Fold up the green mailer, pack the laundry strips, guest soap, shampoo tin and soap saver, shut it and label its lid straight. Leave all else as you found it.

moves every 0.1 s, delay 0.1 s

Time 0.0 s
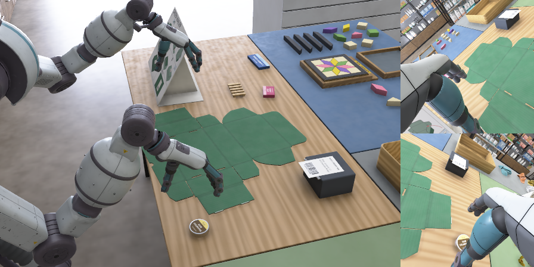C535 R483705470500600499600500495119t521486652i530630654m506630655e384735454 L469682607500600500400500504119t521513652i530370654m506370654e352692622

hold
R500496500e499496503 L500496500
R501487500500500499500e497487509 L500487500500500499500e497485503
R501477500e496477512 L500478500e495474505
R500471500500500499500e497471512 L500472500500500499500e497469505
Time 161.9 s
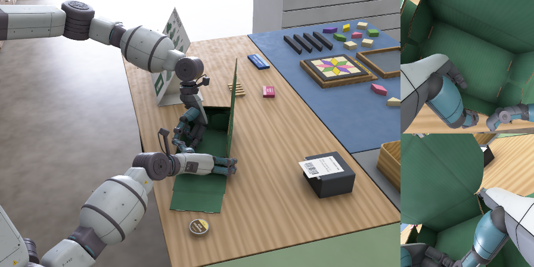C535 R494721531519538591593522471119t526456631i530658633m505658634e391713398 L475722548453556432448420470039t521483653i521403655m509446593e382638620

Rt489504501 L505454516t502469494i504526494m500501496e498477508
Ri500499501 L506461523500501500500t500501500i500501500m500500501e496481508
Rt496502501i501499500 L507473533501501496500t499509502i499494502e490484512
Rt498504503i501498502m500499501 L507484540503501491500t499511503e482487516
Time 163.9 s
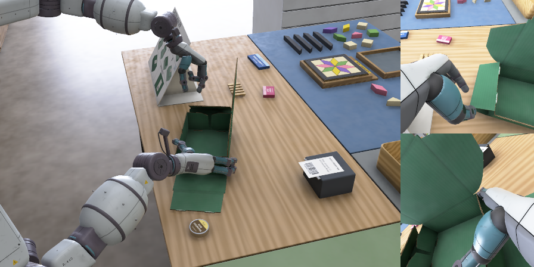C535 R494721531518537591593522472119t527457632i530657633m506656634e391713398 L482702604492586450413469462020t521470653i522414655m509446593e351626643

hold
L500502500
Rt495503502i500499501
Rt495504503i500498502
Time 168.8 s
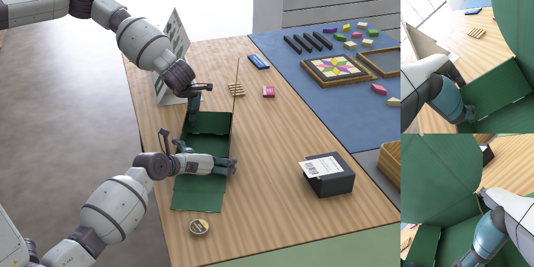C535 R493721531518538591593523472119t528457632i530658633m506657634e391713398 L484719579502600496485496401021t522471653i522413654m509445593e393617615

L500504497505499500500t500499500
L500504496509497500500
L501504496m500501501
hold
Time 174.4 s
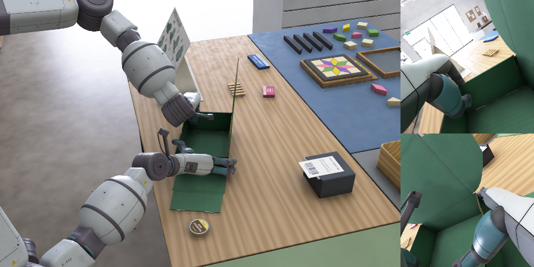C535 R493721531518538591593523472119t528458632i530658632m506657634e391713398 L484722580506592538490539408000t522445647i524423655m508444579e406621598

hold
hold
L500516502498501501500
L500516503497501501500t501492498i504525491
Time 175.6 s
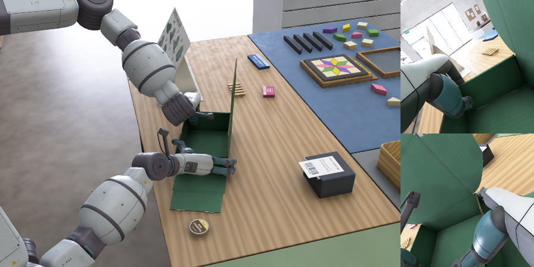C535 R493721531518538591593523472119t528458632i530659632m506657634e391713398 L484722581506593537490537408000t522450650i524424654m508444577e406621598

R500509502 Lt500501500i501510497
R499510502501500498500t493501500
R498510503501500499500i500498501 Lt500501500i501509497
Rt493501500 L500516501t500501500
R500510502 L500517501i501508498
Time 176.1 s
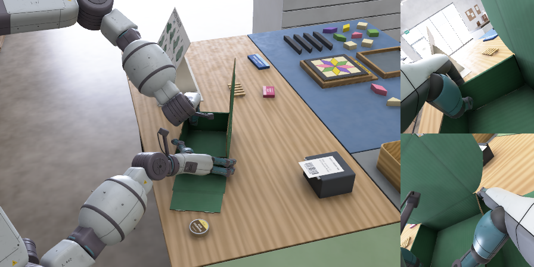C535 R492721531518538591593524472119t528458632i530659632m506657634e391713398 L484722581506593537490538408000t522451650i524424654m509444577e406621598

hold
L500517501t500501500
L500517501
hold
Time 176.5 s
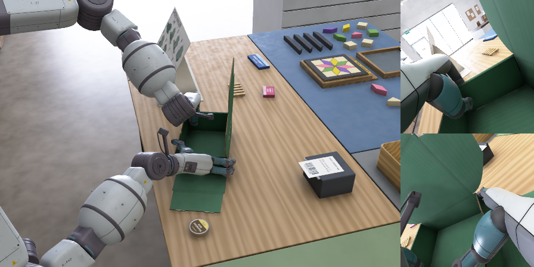C535 R492721531517538591593524472119t528459633i530658632m506657634e391713398 L484723581506593537490538408000t522452650i524423654m509444577e406621598

Ri500499501
hold
hold
Rt493499499
hold
hold
hold
hold
hold
hold
hold
Rt494500500
hold
hold
hold
hold
Rt493500499
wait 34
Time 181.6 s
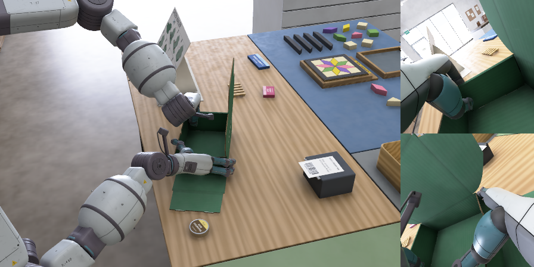C535 R492721531518538591593524472119t528458632i531659632m506657634e391713398 L484723581506593537490538408000t522452650i524423655m509444577e406621598

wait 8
L500516501
L500515501t500503501i501506499
L500514501t500502501i501507498
L500512501
L500508501t500506502i500501500m500502514
L500502501m500502516
R500510502 L500497501m500500516
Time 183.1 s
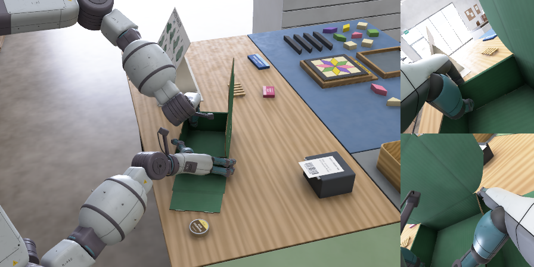C535 R492721531518538591593524472119t528458632i531658632m506657634e391713398 L484722580505593537490537408003t522457652i523421655m509446583e406621598

L500494502m500499511
L500495501i500503499m500498510
Lm500499500
Li500503500m500500496
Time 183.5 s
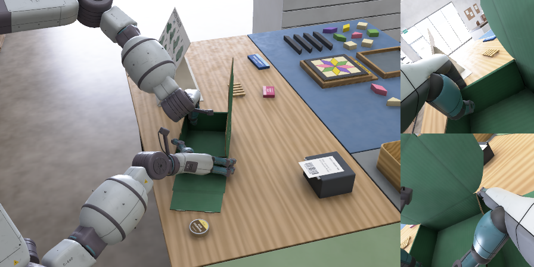C535 R493721531517538591593524472119t527457632i530658633m506657634e391713398 L484719581506593536490536407005t522460653i523423655m509445599e405619600

Lm500501494
hold
R501508500501501499500
R503505500502501501500
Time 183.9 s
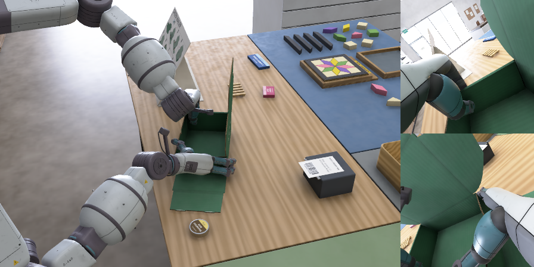C535 R493721531517538591593524472119t527457632i530658633m506657634e391713397 L484719581506593536490536407005t522460653i523423656m509446593e405619600

R504503500502501502500
R505500497502501503500
R508495482502501506500t498501501e510487482 Li501502499
R509490466502500510500m500501500 Li500502499
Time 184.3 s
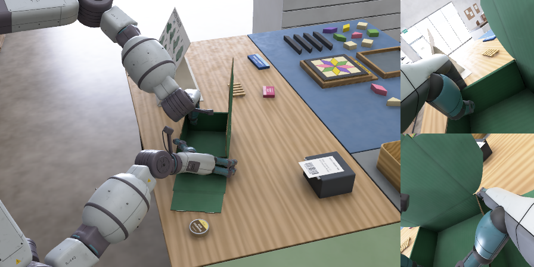C535 R494721530516537591591530472119t521458632i530657633m506657634e393712398 L484720581506593536490536407004t522460653i524424655m509446593e405619600

R507484456502500512500 L500502499i500501499
R504482454502500513500 Li500500499
R503479454501499513500e513465454 Li500499500
R503479457501499512500e513463457
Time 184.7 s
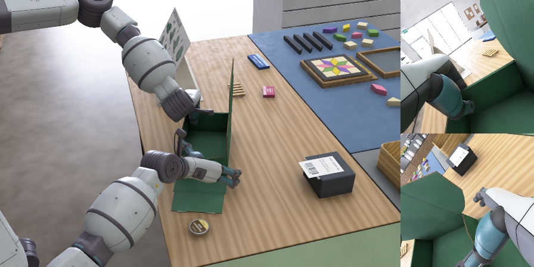C535 R497712512510537592584546472119t521458632i530657633m506658634e399702382 L484720581506593536490536407004t522460653i524425654m509446593e405619600

R502487473e507476473 Li500498501
R500498490500499503500
hold
hold
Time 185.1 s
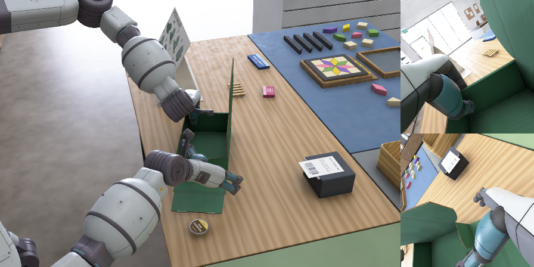C535 R498707503506537593580553473119t521458632i530657633m506658634e402692370 L484720581506593536490536407005t522460653i524424655m509446593e405619600

hold
hold
R499502499
R497503499
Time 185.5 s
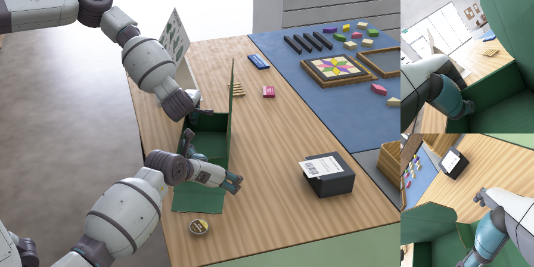C535 R498708503506537593580553474119t521458632i530657633m506658634e402691370 L484720581506593536490536407005t522460653i524423655m509446593e405619600

hold
hold
hold
R510499480496500506500 L502493499t499504500i499497500e501492500
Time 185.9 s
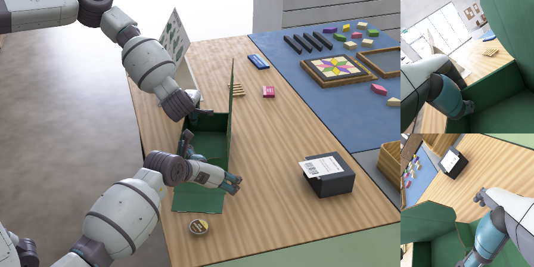C535 R497708503506537593580553474119t521458632i530657633m506658634e402691370 L484720581506593536490536407005t522460653i524423655m509446593e405619600

R520497461493500512500 L504483498499501501500t500507500i499493500e500486502
R526494452492500514500 L505473494494503501500t500510500i499491500e494479511
R526497452492500514500 L503473488490505502500t500509500i499491500e490479516
R525496453491500514500 L503479474491506501500e497486505
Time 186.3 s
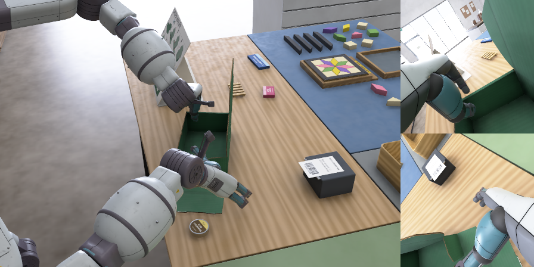C535 R506707487500546589571563468119t521458632i530657633m506658634e408681363 L486712579506595530486531406016t521468653i523416655m509446593e404613602

R525495454491500514500 L502489460495505499500e506495490
R526497453491500514500 L502495452498505498500e512500482
R527498452491500514500 L503496450498505498500e514501479
R526497453491500514500 L504495451498504498500e513502478
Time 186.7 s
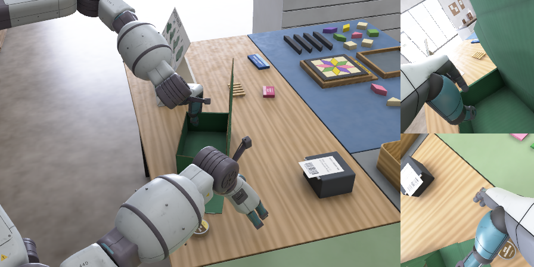C535 R516706467490555583556572459119t521458632i530657633m506658634e416669360 L487707561510597523479525405022t521472653i522412655m509446593e405610600

R525494455491500514500 L503494451498504498500e513502476
R525495455491500514500 L501496452498505498500e513502475
R523497458491499513500 L501497452497505498500e513502475
R515498474494499508500 L503495451497504498500e512502474
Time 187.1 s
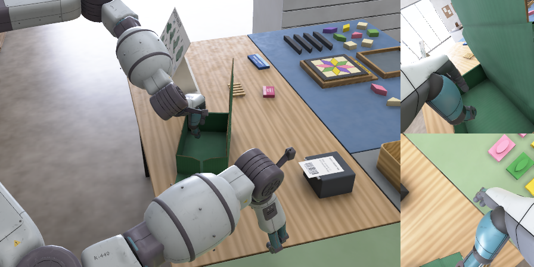C535 R527704447478561576540577450119t521458632i530657633m506658634e425662363 L488704540514597519473523406022t521472653i522412655m509446593e412610589

R506500492 L503495454498504499500e511502474
L501497472499503499500
L499500491
hold
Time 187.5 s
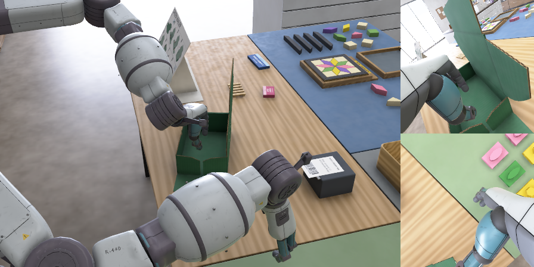C535 R530704442474563573537577447119t521458632i530657633m506658634e430659366 L490702524517597517469521407023t521472653i522412655m509446593e416611580

hold
hold
hold
hold
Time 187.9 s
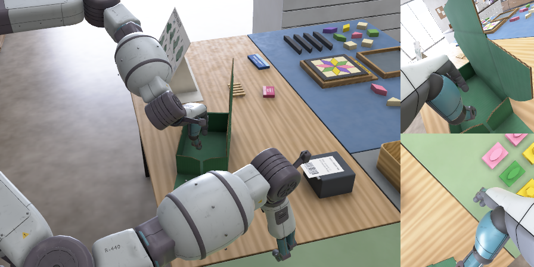C535 R530703443475563573537576447119t521458632i530657633m506658634e430659366 L490703525517597516469521407023t521472653i522412655m509446593e416611580

R501500499
R501500500
hold
L500500500
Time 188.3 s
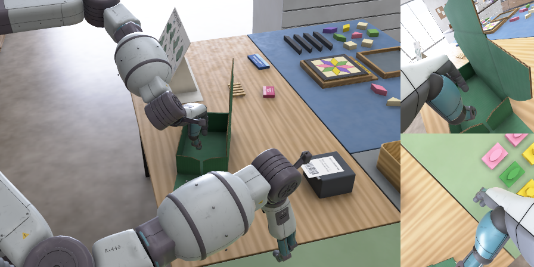C535 R530703442475563573537576447119t521458632i530657633m506658634e430659366 L490703525517597516469521407023t521472653i522412655m509446593e416611580

hold
hold
B500502499
B501505497
B501508496
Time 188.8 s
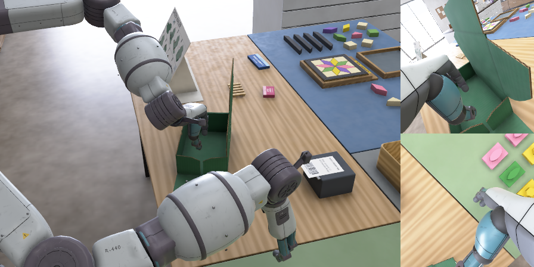C535 R530704442475563573537576447119t521458632i530657633m506658634e430659367 L490703525517597516469521407023t521472653i522412655m509446593e416611580

B502510495
B502512494
B502514492
B503517490
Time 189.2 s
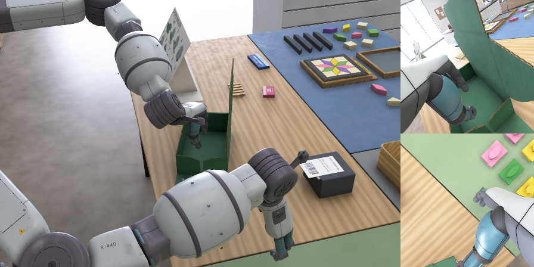C535 R528703443476563574536576446119t521458632i530657633m506658634e427659369 L489703526517597516468521408023t521472653i522412655m509446593e417611583

B503519489
B504521488
B504523488
B504525486
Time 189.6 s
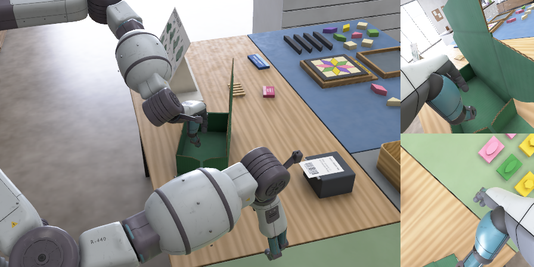C535 R525704444478563574535576445119t521458632i530657633m506658634e421659373 L489703529518597516465521409023t521472653i522412655m509446593e418611587

B504527485
B505529484
B505531483
B506532482
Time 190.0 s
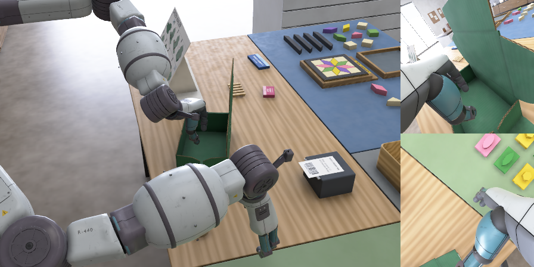C535 R521704446482563575532576444119t521458632i530657633m506658634e414659380 L488703532518597515461521410023t521472653i522412655m509446593e420611594

B506534482
B506535481
B506536480
B507537479
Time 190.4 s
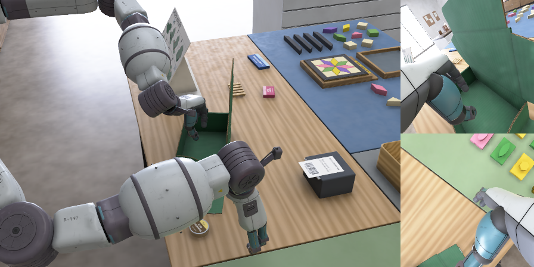C535 R516704450486563576529576442119t521458632i530657633m506658634e405659390 L488703537519597514456521413023t521472653i522412655m509446593e423611603

B507538479
B507539479
B507539478
B507540478
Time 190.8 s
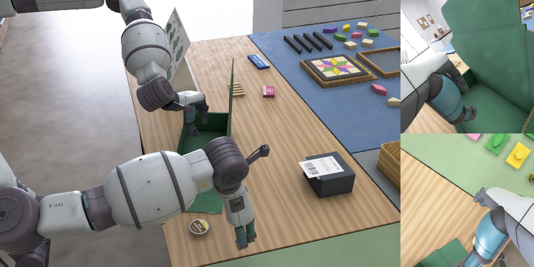C535 R510704454491563577525576440119t521458632i530657633m506658634e396659401 L488703543520597512450521416023t521472653i522412655m509446593e428611612

B507540478
B507540478
B507540478
B507540478
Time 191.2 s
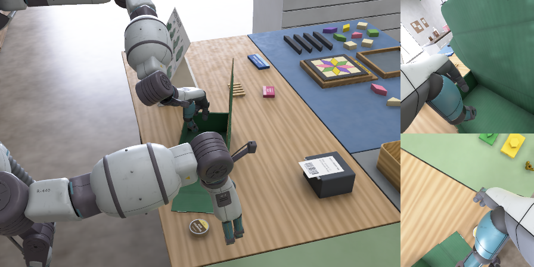C535 R504703458496563577521576439119t521458632i530657633m506658634e387659413 L488703548521597511445521419023t521472653i522412655m509446593e433611622

B507540478
B507539478
B507539478
B507538479
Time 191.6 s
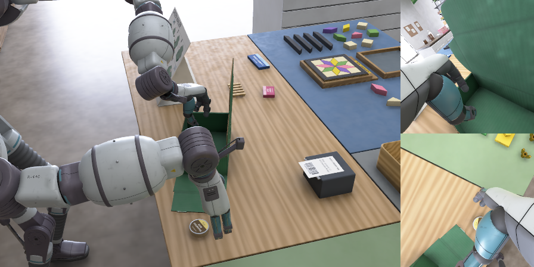C535 R499703463501563577517576438119t521458632i530657633m506658634e379659425 L489703554522597510440521423023t521472653i522412655m509446593e438611631

B506537480
B506536480
B506535480
B506533481
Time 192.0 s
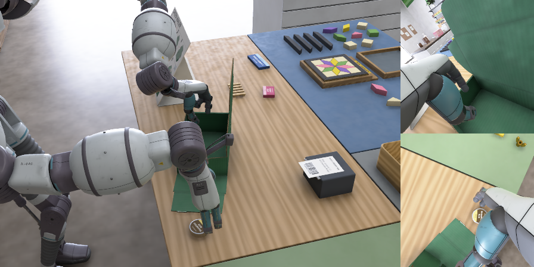C535 R493704468506563577513576436119t521458632i530657633m506658634e370659441 L490703560522597508434521428023t521472653i522412655m509446593e446611641

B506532483
B505530484
B505529484
B505527485
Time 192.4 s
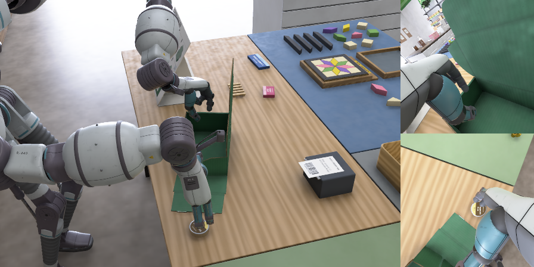C535 R490704472510563577509576436119t521458632i530657633m506658634e365659451 L491703564523597507431521431023t521472653i522412655m509446593e451611647

B504525486
B504523487
B503521488
B503519490
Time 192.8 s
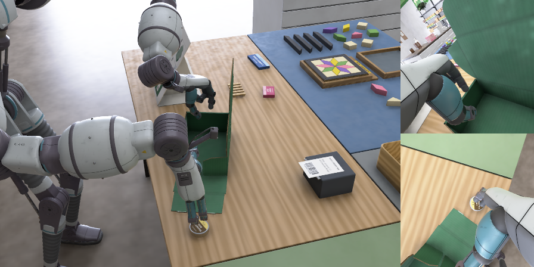C535 R487703475513563576507576436119t521458632i530657633m506658634e363659458 L492703567523597506428521434023t521472653i522412655m509446593e454611651

B503516491
B503514492
B502512493
B501509495
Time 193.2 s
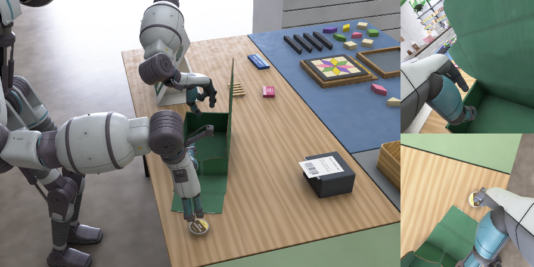C535 R485703478516563576505576435119t521458632i530657633m506658634e360659464 L493703570523597505426521436023t521472653i522412655m509446593e458611655

B501507496
B501505498
hold
hold
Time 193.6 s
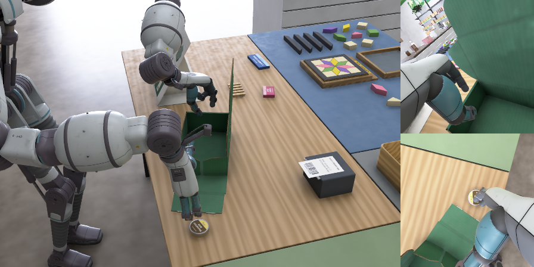C535 R485703479516563576504576435119t521458632i530657633m506658634e359659466 L493703570523597505426521437023t521472653i522412655m509446593e459611656

hold
hold
hold
hold
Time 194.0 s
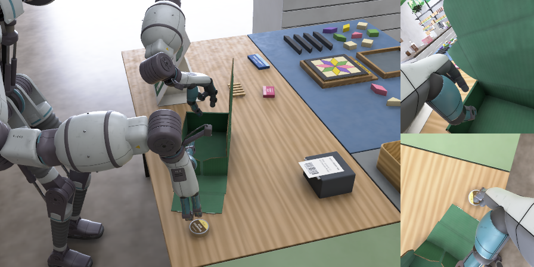C535 R485704479516563576504576435119t521458632i530657633m506658634e360659466 L493703570523597505426521437023t521472653i522412655m509446593e459611656

hold
hold
hold
Ri499500501
Rt500504505i497495506m500485505
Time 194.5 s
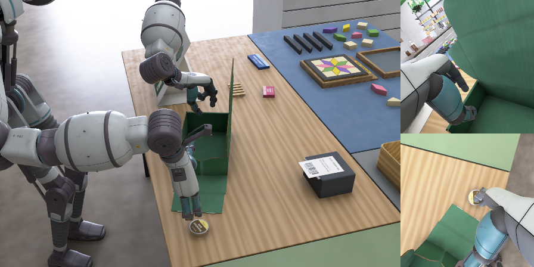C535 R485704479516563576504576435119t521458632i530657633m506658634e360659466 L493703570523597505426521437023t521472653i522412655m509446593e459611656

Rt501513512i495486513m500440504
Rt497520516i493479516m502409479
Rt498522514i494478513m503419458
Rt502515508m505457457
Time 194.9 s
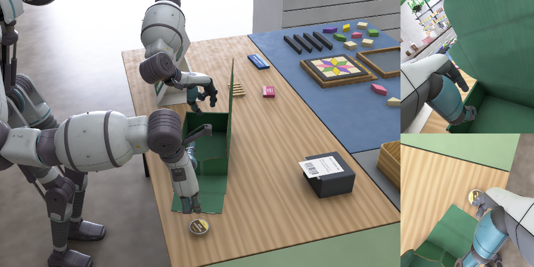C535 R485704479516563576504576435119t521470644i525646645m503598637e360659466 L493703571523597505426521437023t521472653i522412655m509446593e459611656

Rt502509503i499491503
Rm500496491
Rm500499497
Rt500502501i500498501
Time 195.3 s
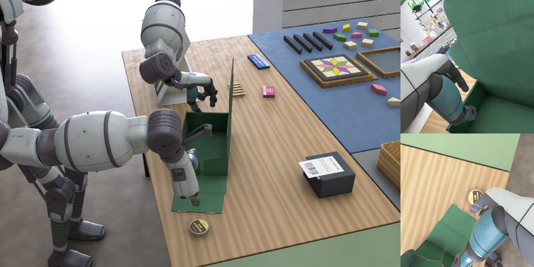C535 R485704479516563576504576435085t522486652i522629653m508555594e360659466 L493703570523597505426521437023t521472653i522412655m509446593e459611656

R499502500498500500500t500509502i500489502 L501503499500504499500
R498505501496500500500t500513502i500486502 L503508498500511497500
R498507502494501500500t500514501i500485501 L504512498499516496500
R498507502493501501500t500511500i500489500 L504512498499517496500
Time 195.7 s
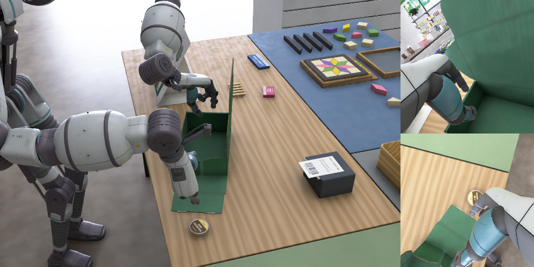C535 R484705479516565574504574433072t522495654i522619655m509555593e359659466 L494704570525597504421523442023t521472653i522412655m509446593e459611657

R498507502493501501500t500509500i500489500 L504512497499517496500e502510518
R498507501493501500500t500509499i500489494 L504512497499517496500e502518523
R498508501493501500500t500509497i501489489 L504513498499517496500e501522526
R498507502493501501500t500510490i502491484 L505512498499517495500e500521527
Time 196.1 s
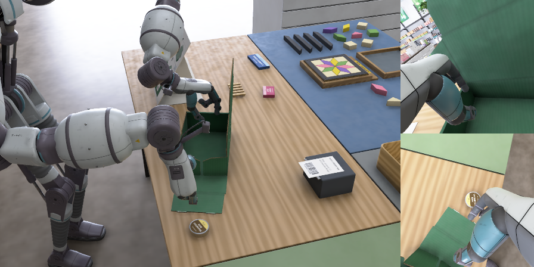C535 R483708479517573566503567426051t522508654i522603653m509555593e358659466 L495710568530595496411527464023t521472653i522412655m509446593e460615664

R497507502494500501500t502510485i501497492 L504513498498518495500e499522528
R497508501494500501500t502508486i501498495 L505513498498518495500e499517526
R498508501493501501500t500503500i501496496m500500499 L505512498498517495500e500507521
R498507501493501500500t499500500i500499497m500499500 L503512498499517496500e500501517
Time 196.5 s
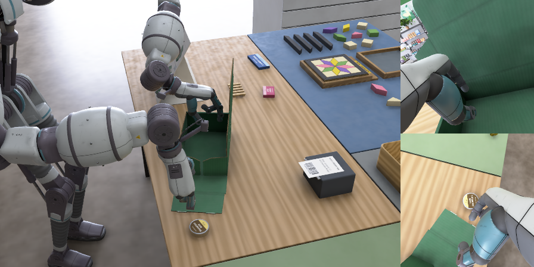C535 R482712479517579559502559420033t524521639i524595640m509555593e357660465 L498715567534593487406533487023t521472653i522412655m509446593e459623674

R497508501493501500500t500501498i500501501 L502521499499513497500e499508512
R497507502493501501500t501504495i500500502m500500499 L502531499499507498500e497518502
R497508502494501501500t501506496i500496500m500499496 L501536500e496523496
R499507501494501500500i500495499 L501531500e496520495
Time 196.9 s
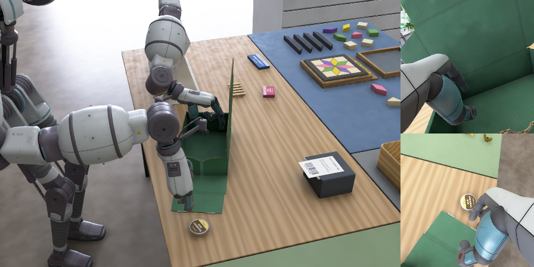C535 R481715480517585550500550414030t524523638i524594639m509554593e357660466 L499724566536591481407537504023t521472653i522412655m509446593e459627678

R498507501493500500500t500498498i500502498m500500502 L501520500
R498510502493500501500t500497500i500502500m500501503 L499516501t499509502
R500509501493501501500t500496499i500503499 L501513501t499516504
R501508501493501501500 Lt498520505
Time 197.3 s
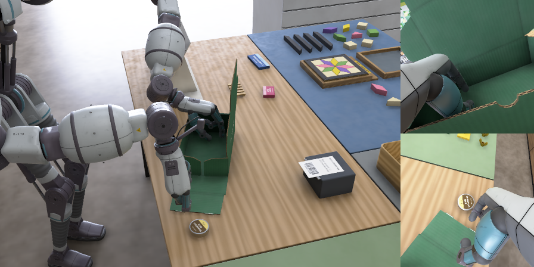C535 R479718480518589541499542409028t524525635i524592637m509554592e356661466 L498730566536591480407537504009t523458650i522412655m509446593e458631676

R500509501494501501500 Lt498524505
R500509501494501501500 Lt498526505
R501506500495500500500 Lt498529505
R502503500497500500500 Lt498531504
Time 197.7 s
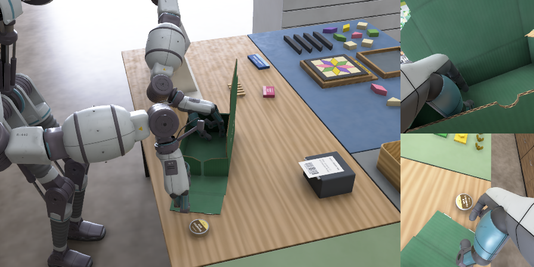C535 R479722480518593532497533406030t524523635i524593636m509554593e357662467 L498729565535591480407537504010t523459650i522412655m509446593e458631677

Lt497533504
Lt497535503
Lt497537503
Lt497539502
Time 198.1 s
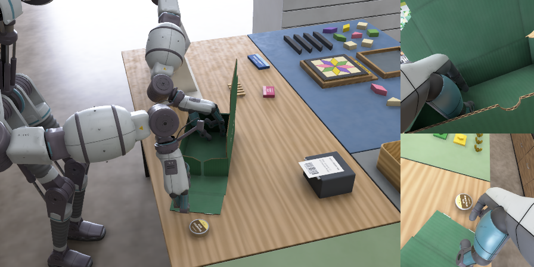C535 R479723480518594529497530405030t524523635i524593636m509554593e357663467 L499729565536591480407537504012t523461651i522412655m509446593e458630677

R503500499 Lt497541502
R504499499 Lt497542501
Lt496544501
R503500499 Lt496545500
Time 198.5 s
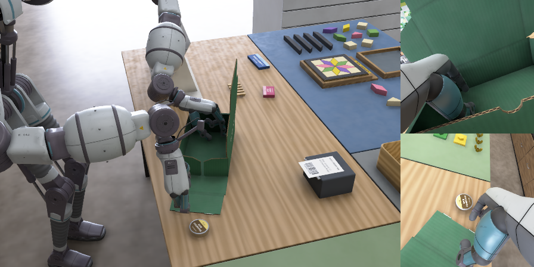C535 R479722480518594529497530405030t524523635i524593636m509554593e357663467 L500729566536591480407537504014t523464652i522412655m509446593e458630677

Lt496545500
Lt496546499
R502503500 Lt496547499
R502515502500503500500
